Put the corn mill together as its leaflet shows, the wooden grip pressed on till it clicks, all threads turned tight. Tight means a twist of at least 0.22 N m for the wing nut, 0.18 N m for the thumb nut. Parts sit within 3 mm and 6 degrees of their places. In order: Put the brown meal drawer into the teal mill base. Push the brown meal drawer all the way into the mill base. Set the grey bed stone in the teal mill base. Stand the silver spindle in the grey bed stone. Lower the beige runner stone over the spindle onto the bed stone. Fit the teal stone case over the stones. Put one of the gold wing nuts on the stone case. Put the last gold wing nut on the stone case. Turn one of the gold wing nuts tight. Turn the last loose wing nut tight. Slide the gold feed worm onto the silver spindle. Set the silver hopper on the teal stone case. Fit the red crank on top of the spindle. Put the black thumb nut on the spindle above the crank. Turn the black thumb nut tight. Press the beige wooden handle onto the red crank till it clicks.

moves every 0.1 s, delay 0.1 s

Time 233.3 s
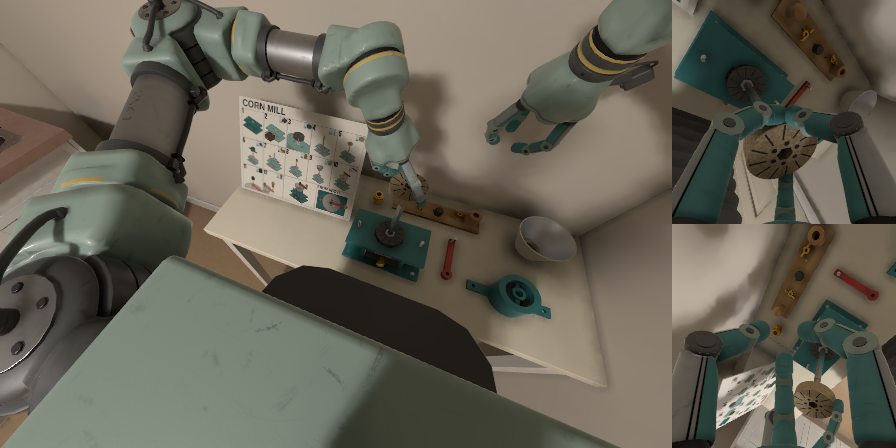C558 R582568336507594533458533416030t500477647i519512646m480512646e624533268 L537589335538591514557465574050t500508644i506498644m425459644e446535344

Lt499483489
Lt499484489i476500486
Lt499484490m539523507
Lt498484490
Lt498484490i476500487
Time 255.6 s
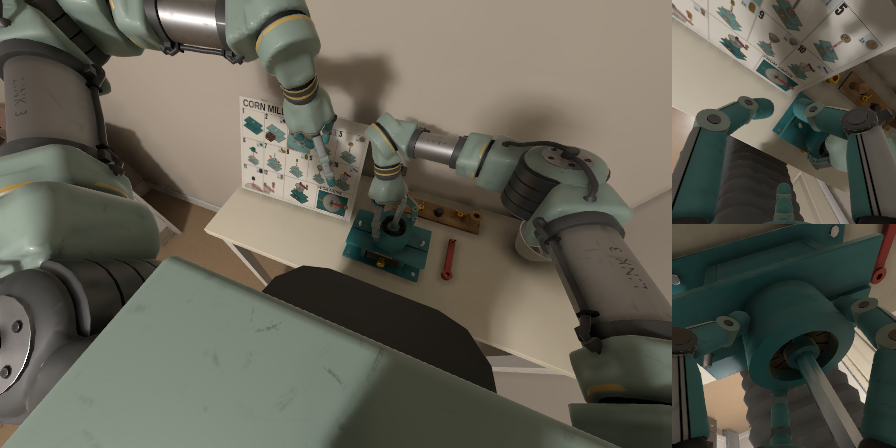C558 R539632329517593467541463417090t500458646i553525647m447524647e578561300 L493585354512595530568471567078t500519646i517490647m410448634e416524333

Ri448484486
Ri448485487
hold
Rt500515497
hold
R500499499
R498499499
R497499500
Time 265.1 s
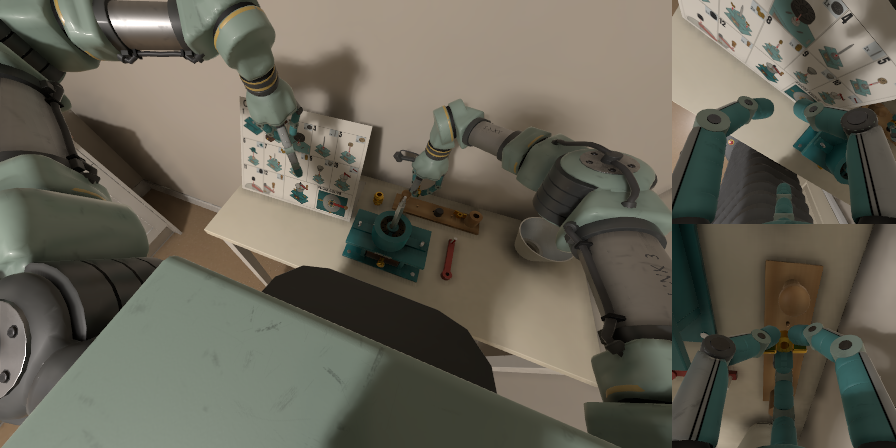C558 R565635363500600500569500572012t500487646i512506646m486508646e589560297 L473586361506595531566472570078t500519646i517490647m410448634e401527325

R435481473500465500500
R434490468499466500500i481491489m519490489
R435495464499467500500
R436498461499467501500
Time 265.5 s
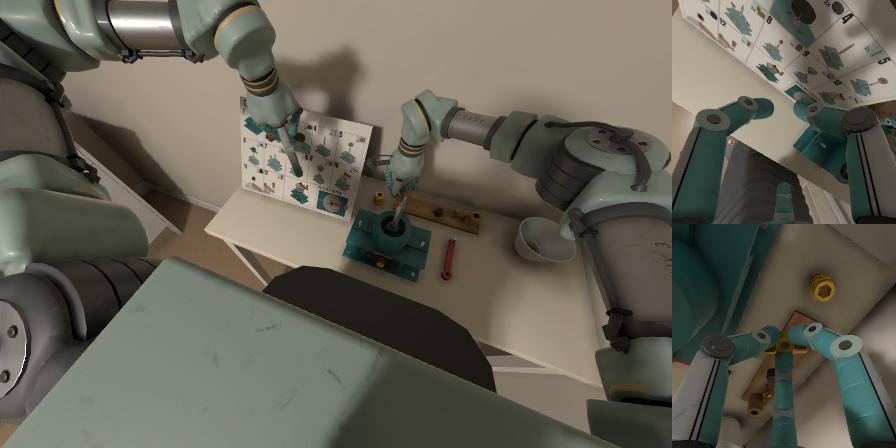C558 R541629354500600500531500595012t500487646i512507646m486508646e584553299 L474586361506595531566472570078t500519646i517490647m410448634e402527326

R441498455500467501500
R447499450500468501500
R461504453500473500500e492502502
R474509462500480500500e495508501
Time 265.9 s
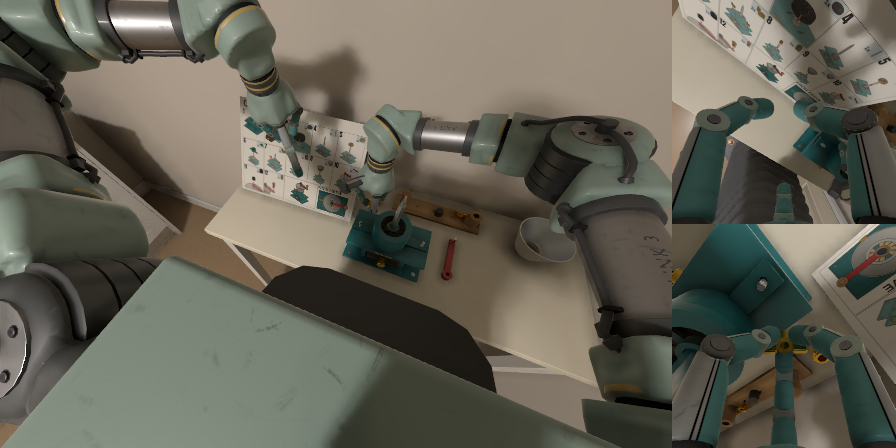C558 R525629341500600500500500600012t500488646i512507646m486508646e581551300 L474586361506595531566472570078t500519646i517490647m410448634e402527326

R487509477
R495506488
R499501495
hold
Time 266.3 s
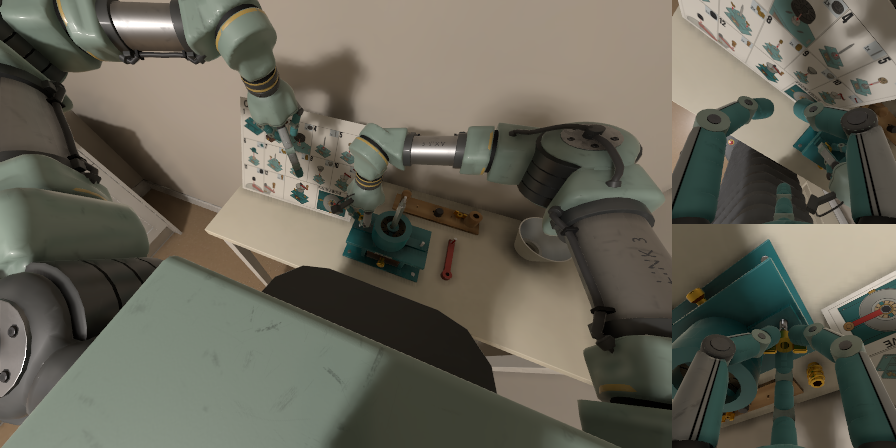C558 R520632334500600500487500599012t500488646i512507646m486508646e580553301 L474586362506595531566472570078t500519646i517490647m410448634e402527326

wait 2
R500499498
R499501497
R499503497
R499504497
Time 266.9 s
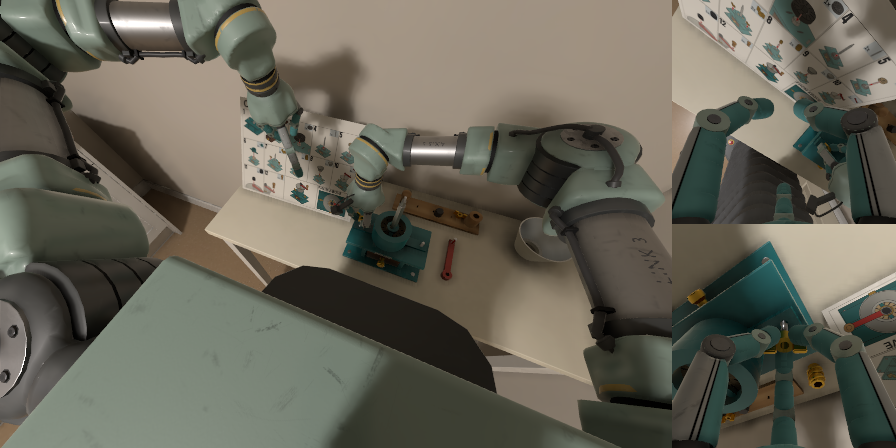C558 R520632334500600500487500599012t500488646i512507646m486508646e579554301 L474586361506595532566472570078t500519646i517490647m410448634e402527326

R499505497500500499500
R500505498i480492489
R500505498
R500505498
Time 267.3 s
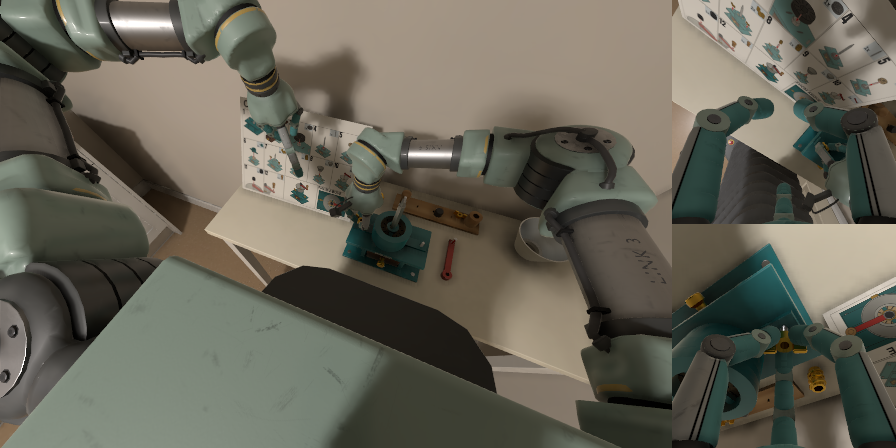C558 R519634333501600500487500599012t500488646i511507647m486508646e579554301 L474586361506595531566472570078t500519646i517490647m410448634e402527326

R500506498
R501506498
R501504499
hold
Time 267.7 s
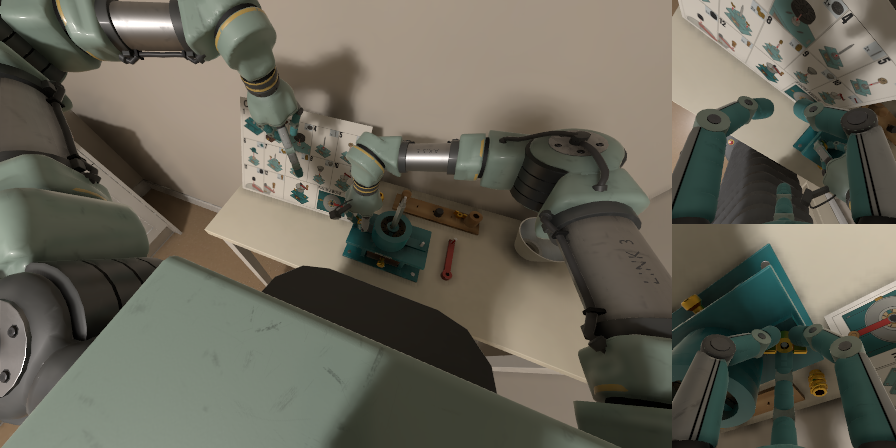C558 R519636333501600500487500599012t500488646i511507647m486508647e578556301 L474586361506595531566472570078t500519646i517490647m410448634e402527326

R500498498
hold
hold
hold
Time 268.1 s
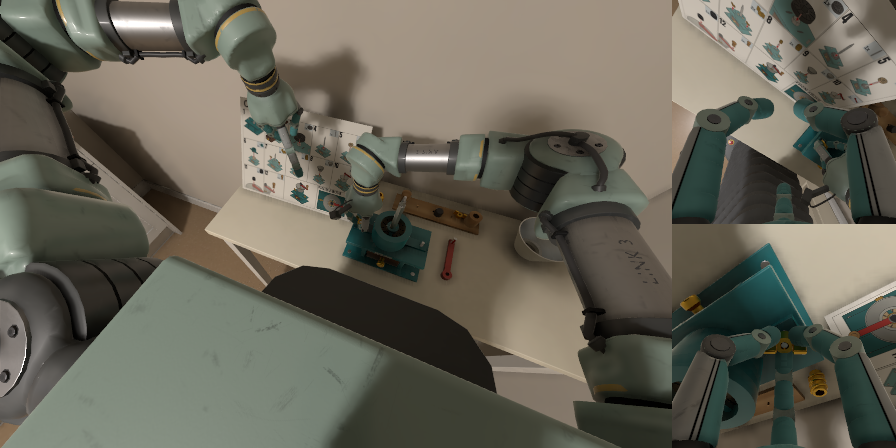C558 R520636333501600500487500599012t500488646i511507647m486508647e578556301 L474586362506595532566472570078t500519646i517490647m410448634e402527326

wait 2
Rt500507497i489495495m512495495
Rt500501500i499499500m501499500
Rt500499500i501501500m499500500
Rt500497500i502501500m498501500
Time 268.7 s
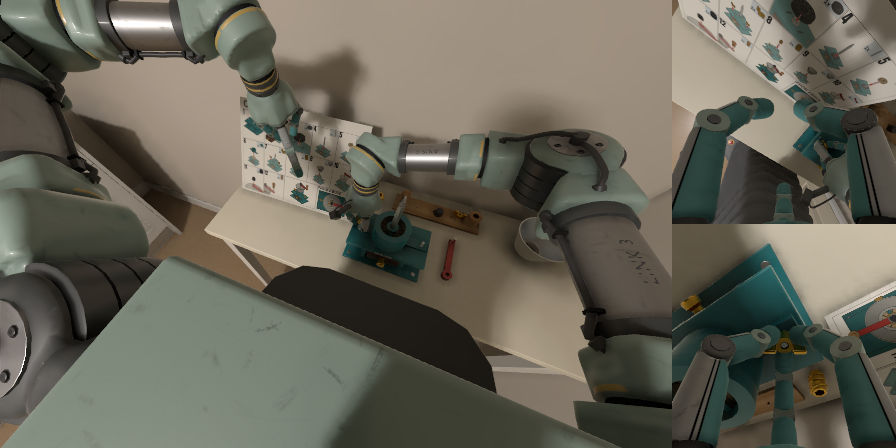C558 R519636333501600500487500599015t500487647i512508647m484509648e578556301 L474586361506595532566472570078t500519646i517490647m410448634e402527326

Rt500496499i503502499m498501499
Rt500492499i507504499m495503499
R501499499t500492500i508504500m493504499
Rm495503499
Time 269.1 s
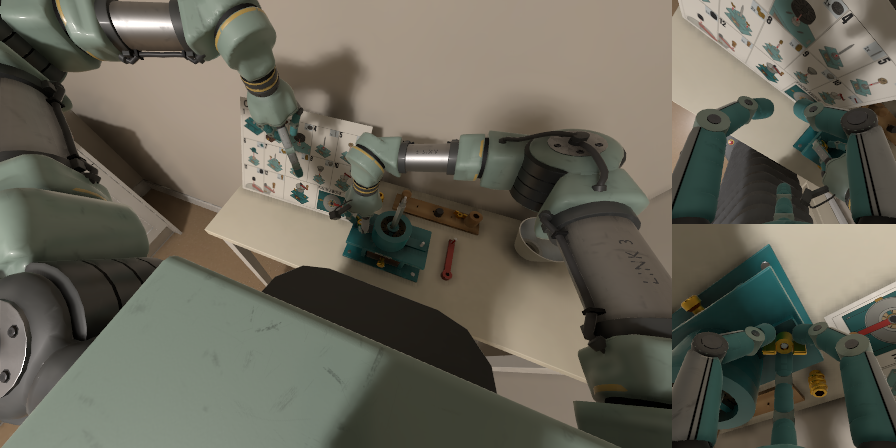C558 R519636333501600500487500599024t500481646i516510646m481511647e578556301 L474586361506595531566472570078t500519646i517490647m410448634e402527326

Rm499501500
hold
Rt500499500
Rm501499500
R501495499
R501487498
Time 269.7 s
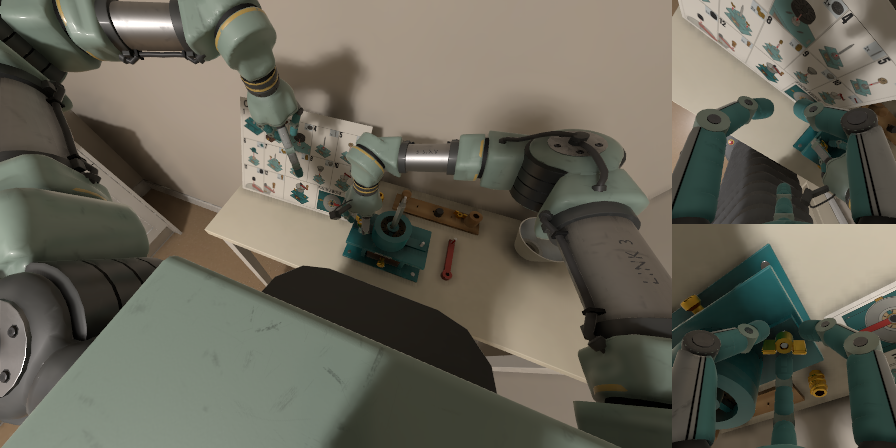C558 R519636333501600500487500599032t500476646i521512647m479512647e578556301 L474586361506595531566472570078t500519646i517490647m410448634e402527326

R501478498
R501471498501500500500
R503462501503501501500
R507450507507504502500
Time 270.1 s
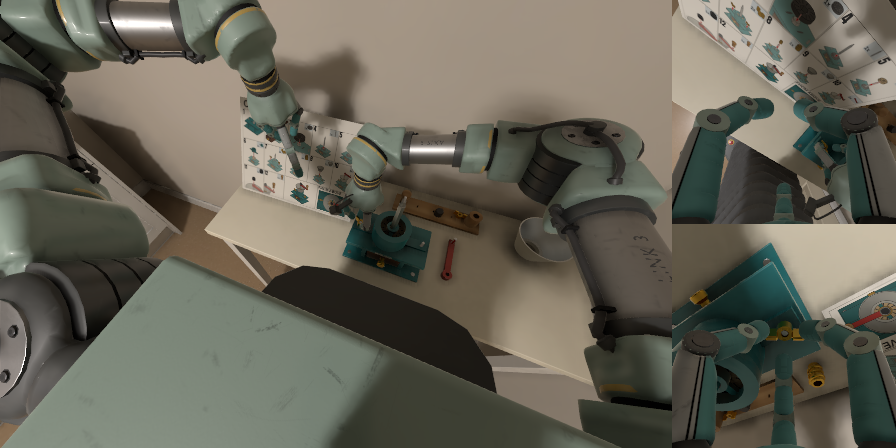C558 R520630333501600500487500599032t500476646i521512647m479512646e579552301 L474586361506595531566472570078t500519646i517490647m410448634e402527326

R513440513511508502500
R519433518514511503500
R526432521515513504500e529465485
R537437522515514504500
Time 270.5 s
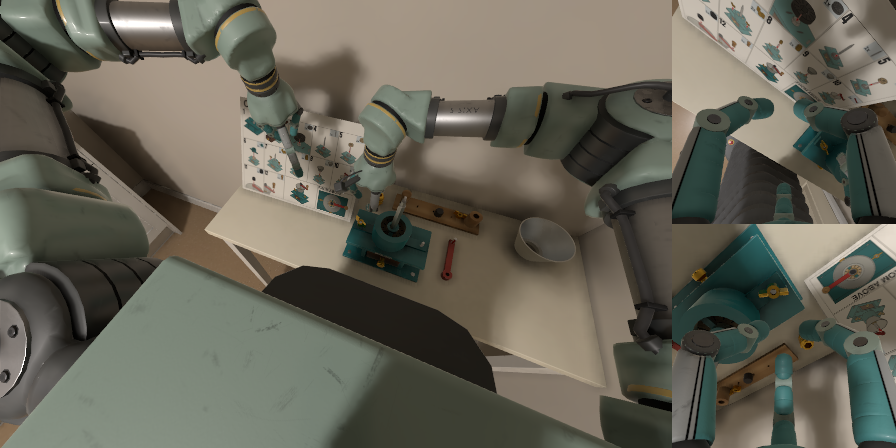C558 R525608339499599515497485599032t500476646i521512647m479512646e587537298 L474586361506595531566472570078t500519646i517490647m410448634e402527326

R549448522514515503500
R561461522512515502500
R569475520510515502500
R575487518507515501500
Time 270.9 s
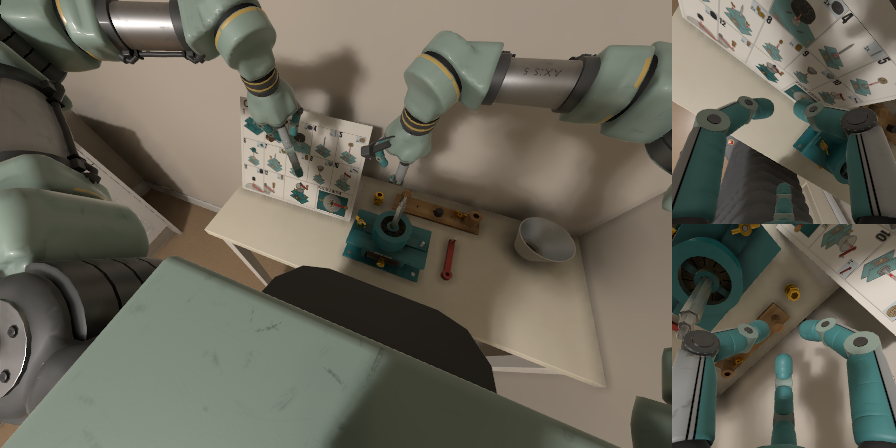C558 R539595347499596528512473595032t500476646i521512647m479512646e597531292 L474586362506595531566472570078t500519646i517490647m410448634e402527326

R577500515504515500500
R576511512501515498500
R573522510498515496500
R570532507495515495500
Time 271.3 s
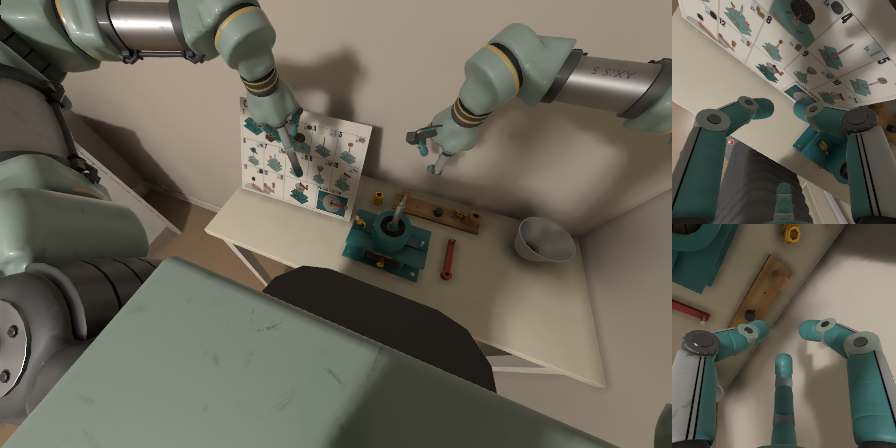C558 R563595352504595531528469591032t500476646i521512647m479512646e609531284 L474586362506595532566472570078t500519646i517490647m410448634e401527326

R565541504493516493500
R561548502490516491500
R555555500488516490500e490531513
R551558498487516489500
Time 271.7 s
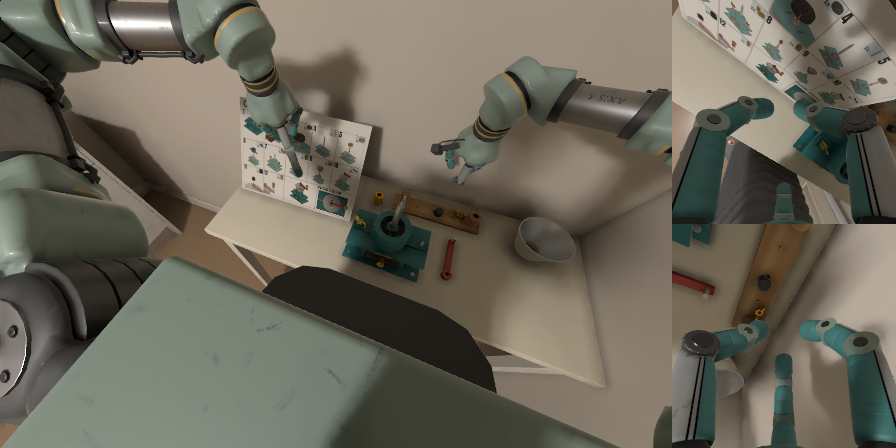C558 R585609354516596521541474587032t500476646i521512647m479512646e613537282 L473586362506595532566472570078t500519646i517490647m410448634e401528326

R548561497487516488500
R547562497487516487500
R541559497489514488500
R530552497493510491500
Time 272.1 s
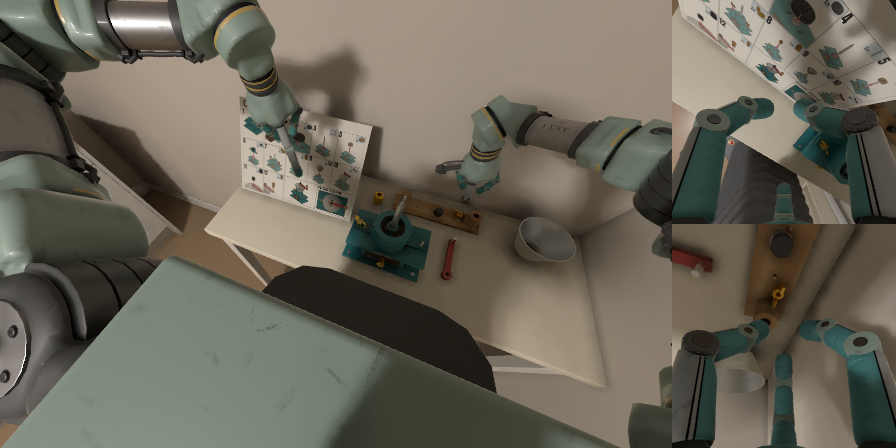C558 R603631353532595500555481581032t500476646i521512647m479512646e605551289 L473586361506595532566472570078t500519646i517490647m410448634e401527326

R517538497496505494500
R508522497
hold
hold
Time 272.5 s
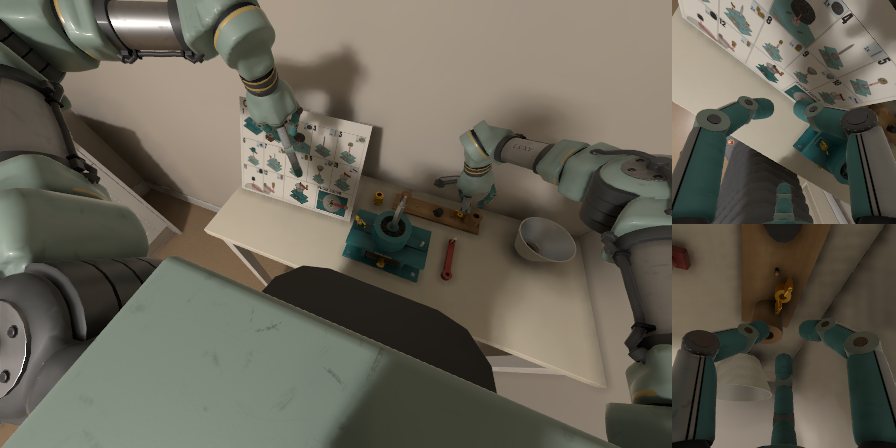C558 R607641352537593495558481579032t500476646i521512647m479512646e600558291 L473586361506595531566472570078t500519646i517490647m410448634e401527325

hold
hold
Rt500499500m495503500
Rm492505502
Rm492505502
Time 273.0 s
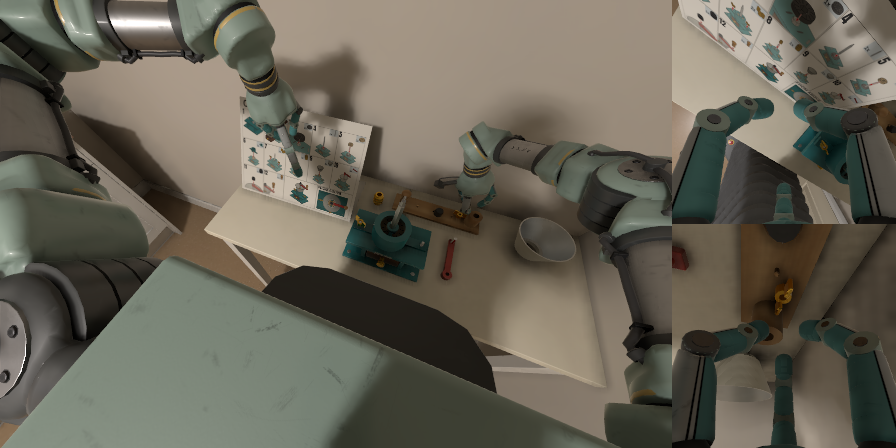C558 R607641352537593495558481579035t500475646i521512647m476514647e600558291 L473586361506595531566472570078t500519646i517490647m410448634e401527325

Rm491505502
Rm493504501
Rm493504500
Rm494504500
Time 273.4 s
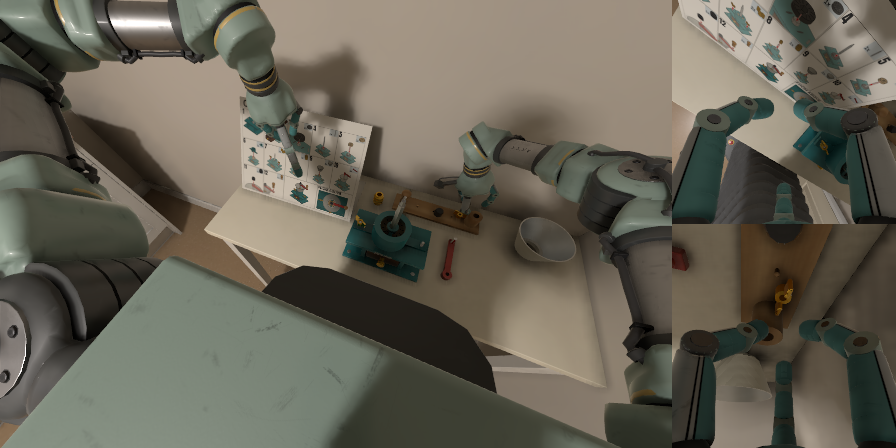C558 R607641352537593495558481579042t500475646i521512647m467519649e600558291 L473586361506595531566472570078t500519646i517490647m410448634e401527326

Rm494504500
Rm494504500
Rm494504499
Rm494503499
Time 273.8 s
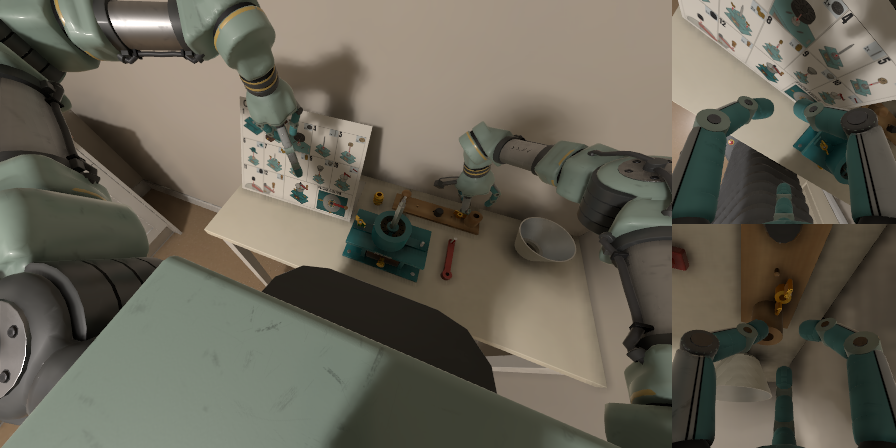C558 R607641352537593495558481579047t500475646i521512647m461523649e600558291 L473586361506595531566472570078t500519646i517490647m410448634e401527326

Rm494503499
Rm493503499
Rm494504499
R499498497502505501500m495503499
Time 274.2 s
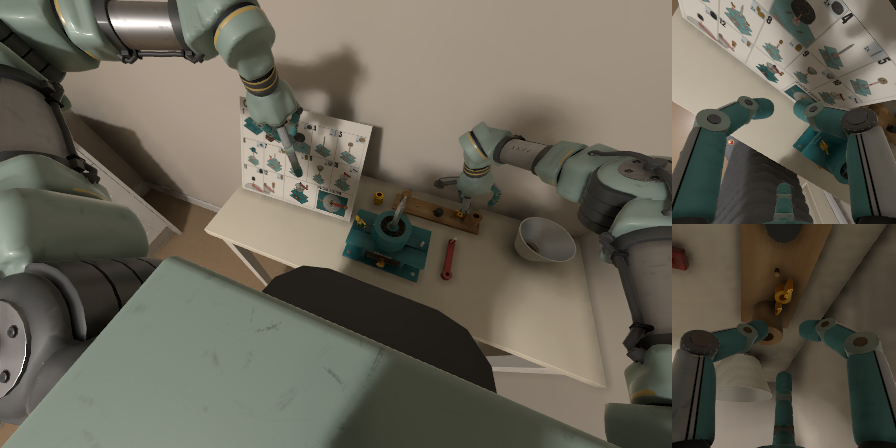C558 R607641352537593495558481579052t500475646i521512647m454527647e600558291 L473586361506595531566472570078t500519646i517490647m410448634e401527326

R497498495506514501500
R495497493510525502500
R493496491513534502500
R493495489515539503500
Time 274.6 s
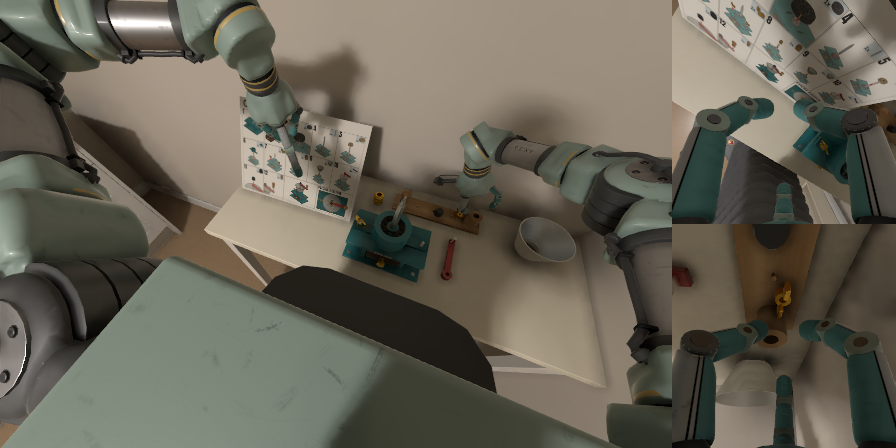C558 R606641351535594495571477567055t500475646i521512647m450529647e602558291 L473586361506595531566472570078t500519646i517490647m410448634e401527325

R492495489515541503500
R492495489515542503500
R491495489514543503500e510509492
R491495489513543503500
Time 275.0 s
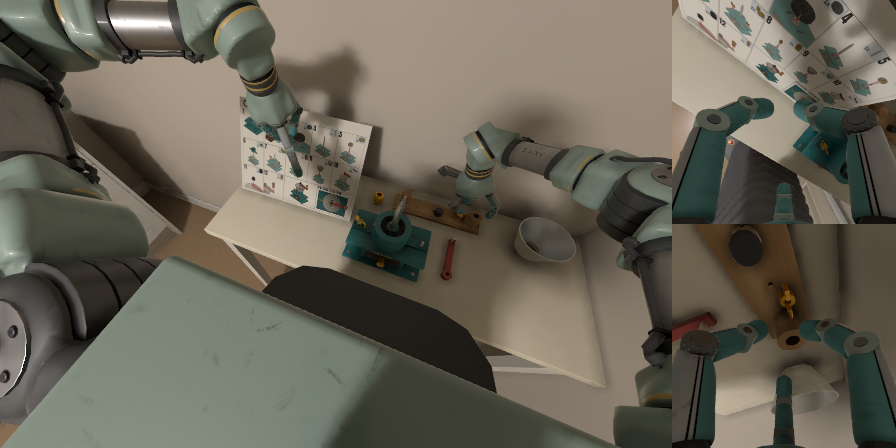C558 R603640349530595496593472525055t500475646i521512647m450529647e606558288 L473586361506595531566472570078t500519646i517490647m410448634e401527326

R491495489513543503500
R491495489513543503500
R491495489512544503500
R492495489511544504500
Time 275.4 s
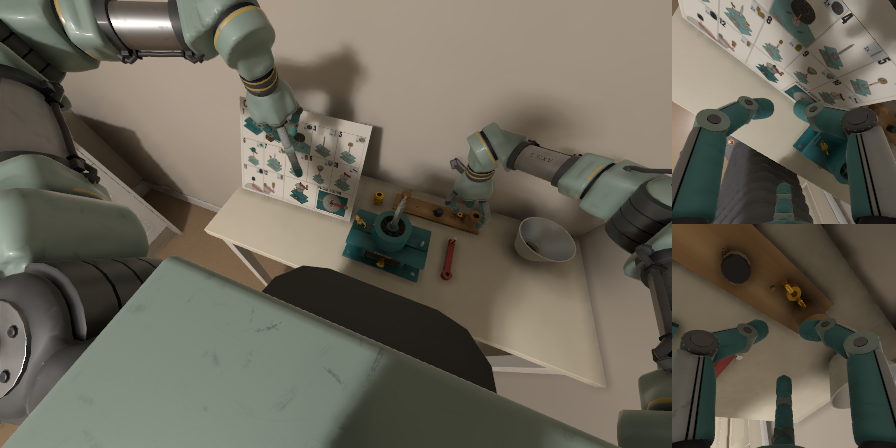C558 R600639346525597497593475475055t500475646i521512647m450529647e610561284 L473586361506595531566472570078t500519646i517490647m410448634e401527326

R492495489510544504500
R492496491510544504500
R493496493510544504500
R496497497509544504500
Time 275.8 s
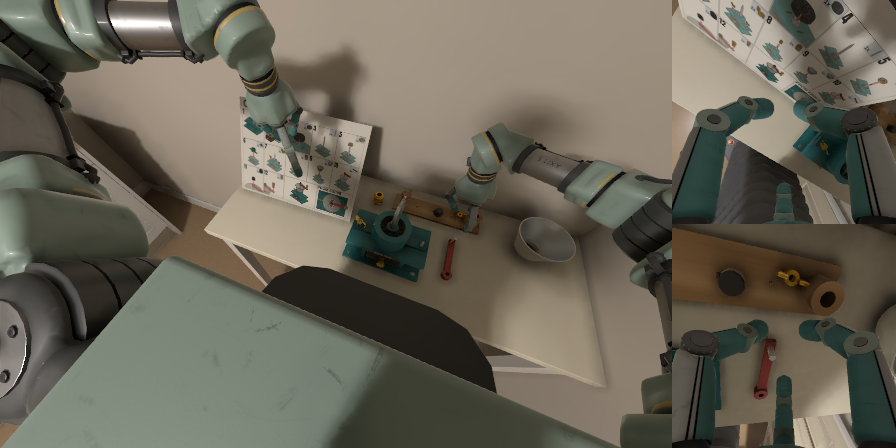C558 R597638343520598497570484431055t500475646i521512647m450529647e613563281 L473586362506595531566472570078t500519646i517490647m410448634e401527326

R501498501508544504500
R505498506507544504500
R507498509507545504500e494514501
R507499510507545504500e493515502
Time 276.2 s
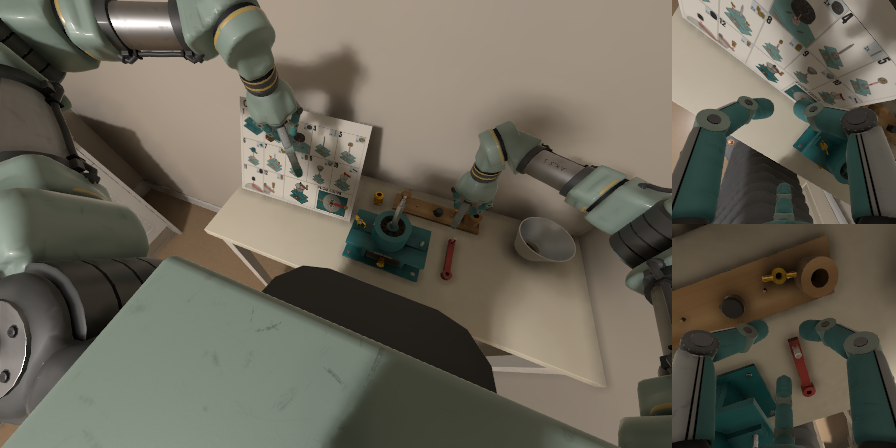C558 R597637344513599498523495403055t500475646i521512647m450529647e614567280 L473586362506595531566472570078t500519646i517490647m410448634e401527326

R507499510506545504500
R508499509505544504500
R508498509505544504500
R508499509504544504500
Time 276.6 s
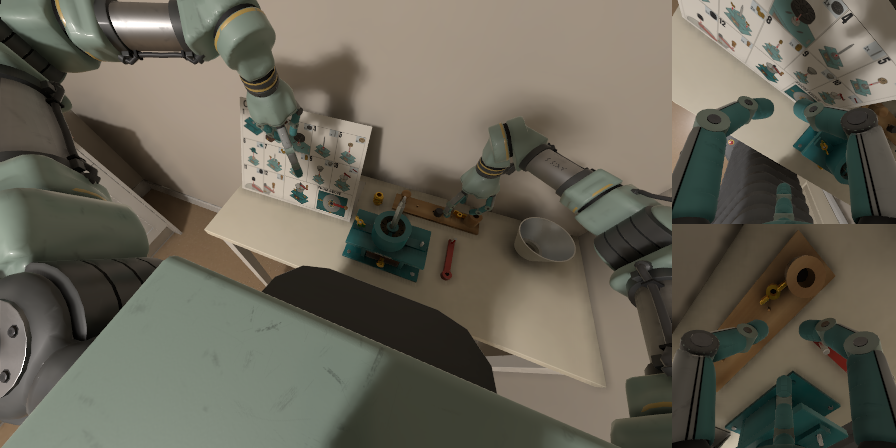C558 R599637348509600499479501402055t500475646i521512647m450529647e613570280 L473586361506595531566472570078t500519646i517490647m410448634e401528326

R507499510504545504500
R508499510503545504500
R508500510502545504500
R507506508502540504500
